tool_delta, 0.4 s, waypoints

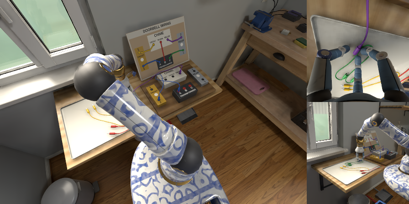R -176 675 502, 1 100 0, 22 0 -98, 25, tips 0 -31 147, 13 9 147, -13 8 147. Base. Camera 1539, 0 84 55, 100 0 0

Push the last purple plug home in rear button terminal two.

R500500498500500500499t500501500i500499500m500500500 B500500500
